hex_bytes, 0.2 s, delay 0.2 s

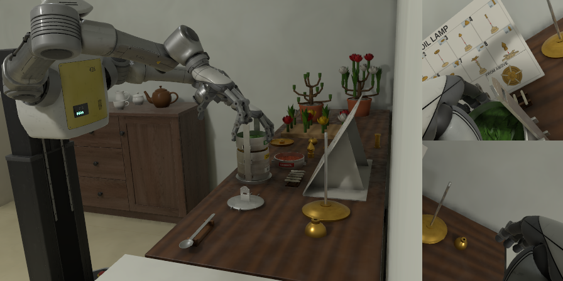R 20 230 1112, 0 100 0, 81 0 -59, 104, tips 7 -22 127, 25 124 128, 7 124 128, -11 124 124. L 122 379 1450, 2 100 0, -98 2 20, 104, tips 8 16 130, 26 -108 133, 6 -111 134, -12 -108 130. Base. Camera 531, -2 25 97, 100 7 0

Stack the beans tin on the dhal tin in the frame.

80080080080080080000080080080080080080080080080080080080080180180980080080016F800800800800800800800800800800800800800800800
